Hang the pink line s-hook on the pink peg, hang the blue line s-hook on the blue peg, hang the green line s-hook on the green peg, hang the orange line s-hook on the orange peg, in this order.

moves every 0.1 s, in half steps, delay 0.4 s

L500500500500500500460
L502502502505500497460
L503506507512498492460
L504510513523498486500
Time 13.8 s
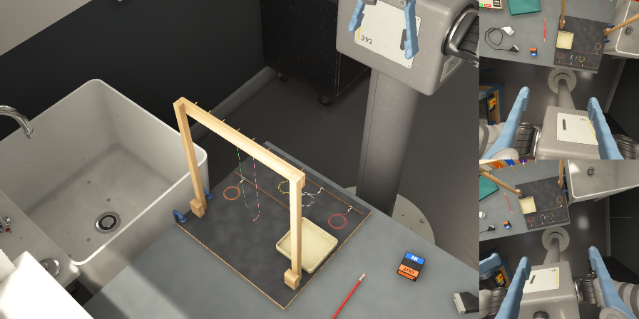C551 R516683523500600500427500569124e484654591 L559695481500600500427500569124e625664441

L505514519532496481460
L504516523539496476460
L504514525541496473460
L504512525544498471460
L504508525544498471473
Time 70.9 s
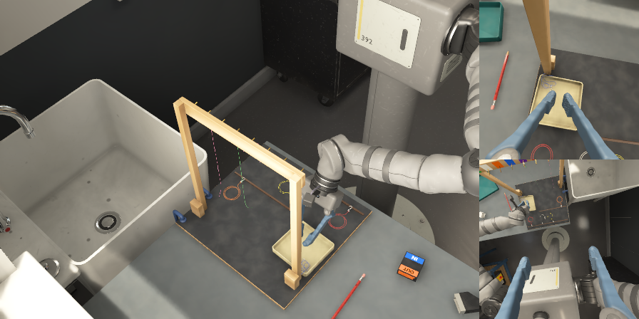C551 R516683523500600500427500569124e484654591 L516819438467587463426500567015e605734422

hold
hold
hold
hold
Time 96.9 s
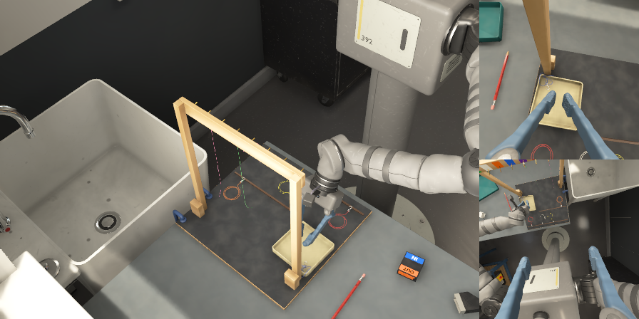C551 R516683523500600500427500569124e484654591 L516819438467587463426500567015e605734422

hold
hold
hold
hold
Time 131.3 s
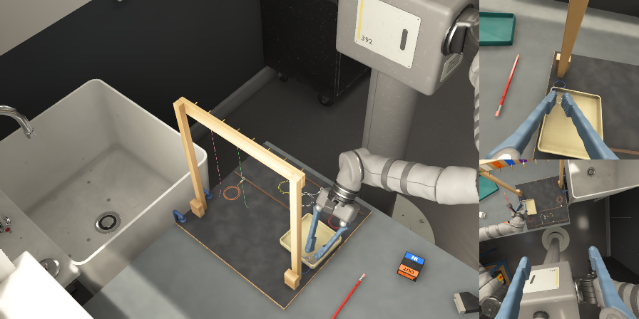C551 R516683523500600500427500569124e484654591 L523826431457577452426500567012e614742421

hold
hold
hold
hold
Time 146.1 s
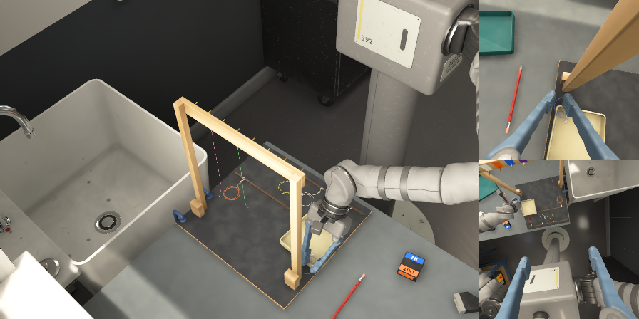C551 R516683523500600500427500569124e484654591 L519822420467587463426500567016e614734420

hold
hold
hold
hold
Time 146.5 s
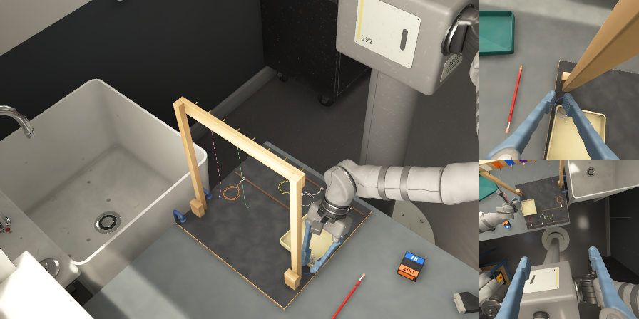C551 R516683523500600500427500569124e484654591 L519822420467587463426500567016e614734420

hold
hold
hold
hold
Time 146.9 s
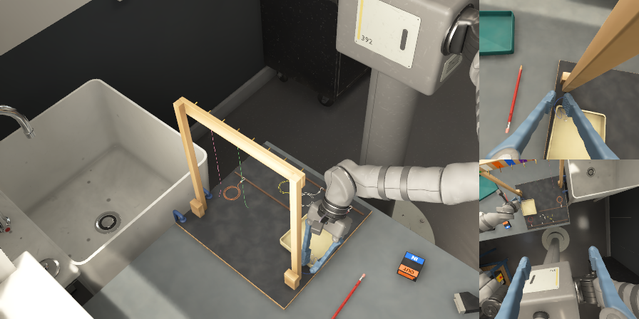C551 R516683523500600500427500569124e484654591 L519822420467587463426500567016e614734420

hold
hold
hold
hold
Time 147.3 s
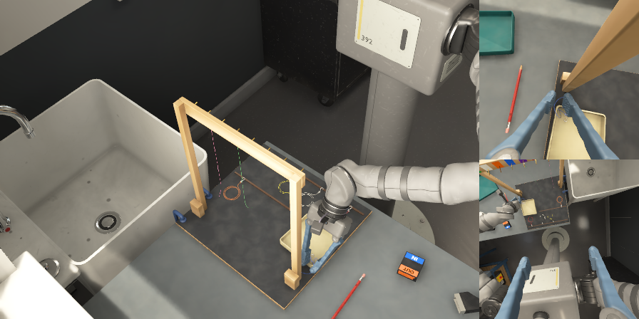C551 R516683523500600500427500569124e484654591 L519822420467587463426500567016e614734420

hold
hold
hold
hold
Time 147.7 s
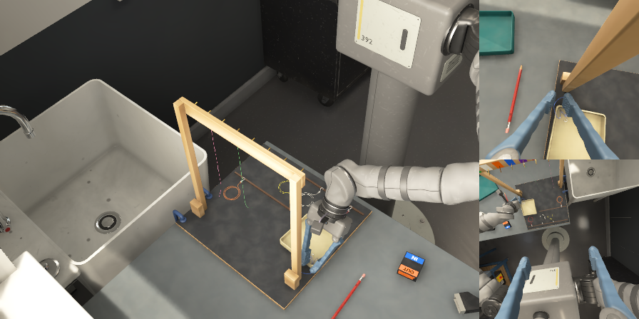C551 R516683523500600500427500569124e484654591 L519822420467587463426500567016e614734420

hold
hold
hold
hold
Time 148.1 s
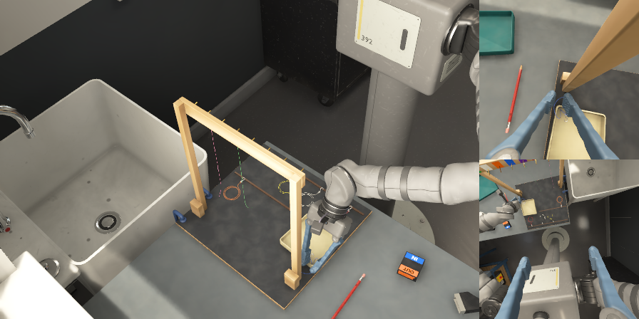C551 R516683523500600500427500569124e484654591 L519822420467587463426500567016e614734420

hold
hold
hold
hold
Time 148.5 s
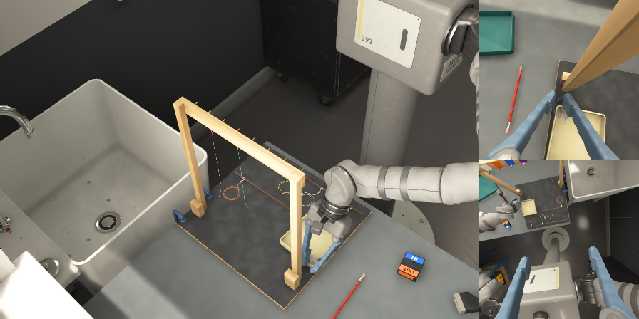C551 R516683523500600500427500569124e484654591 L519822420467587463426500567016e614734420

hold
hold
hold
hold
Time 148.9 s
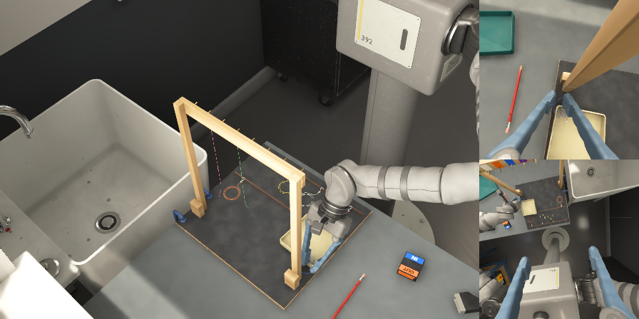C551 R516683523500600500427500569124e484654591 L519822420467587463426500567016e614734420

L500500500502494502500
L500500502506486503500
L499500504509474506500
L497500506513466508500e486498502
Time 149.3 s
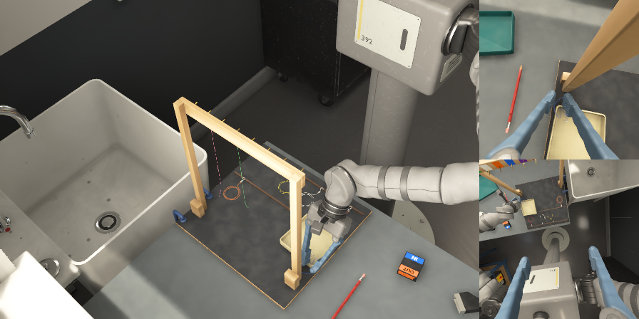C551 R516683523500600500427500569124e484654591 L519822420467587463426500567016e614734420

L499502506517458509500
L499502506516456511500
L499502506519454509500
L499502508517456509500
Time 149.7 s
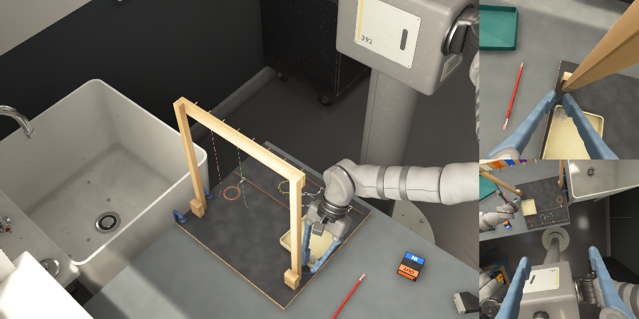C551 R516683523500600500427500569124e484654591 L519822421468587463419496559016e613734420

L499502508517456509500
L499502508516456511500
L499502506516454511500
L499502508518454511500
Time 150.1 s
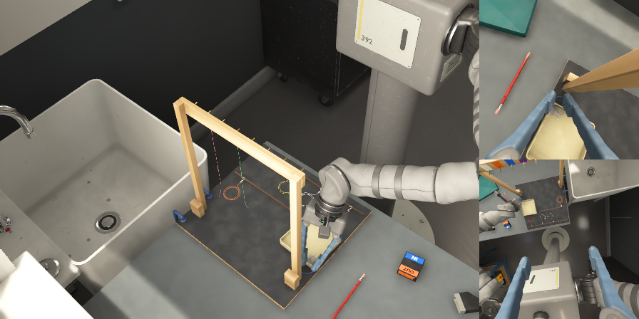C551 R516683523500600500427500569124e484654591 L519822422473589464408486536016e611734420

L497502508519454509500
L497502508519456509500
L497500506516456511500
L499502508516456511500e492496501
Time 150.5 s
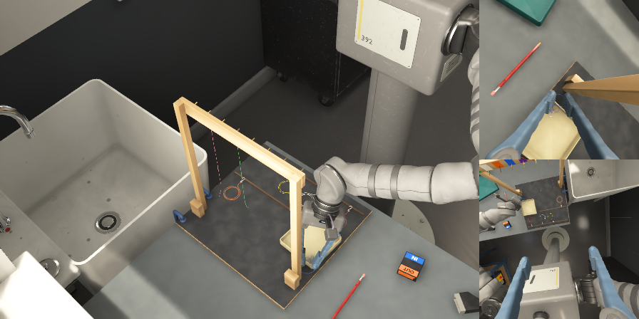C551 R516683523500600500427500569124e484654591 L519823423476591466403479511016e609735421

L499502508516454511500
L497502508517454509500
L497502506519454509500
L496500510517458509500
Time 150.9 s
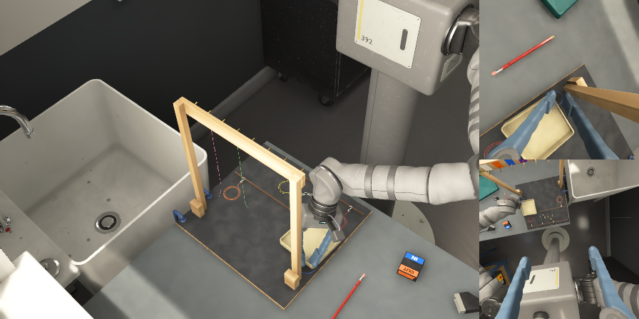C551 R516683523500600500427500569124e484654591 L518823424479593469404474489016e608736421

L491500517515468509500e509550506
L489500514511476508500e520596514
L495500505507482505500e530636523
L485494508503488507500e521668546
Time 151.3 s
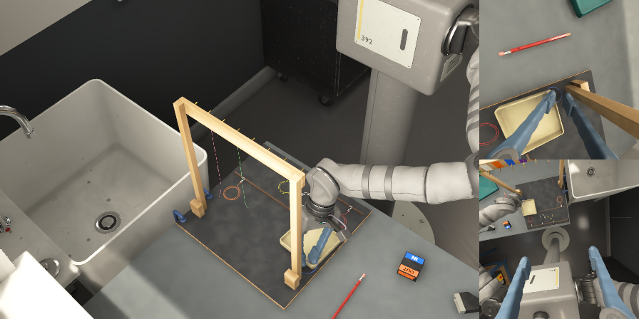C551 R516683523500600500427500569124e484654591 L518823425481595474413471460016e607735422

L483490507503490507500e507694576
L500498498503484505500e502712608
L517506485506476503500e492706632
L525512482508470501500e472684651
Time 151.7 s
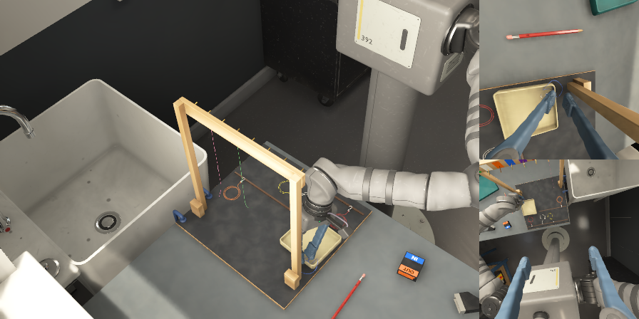C551 R516683522500600500427500569124e484654591 L516823427481595477419471449016e610752424

L520512489508472501500e459640643
L513510496506476501500e458596617
L509508497502484500500e471554576
L504504499
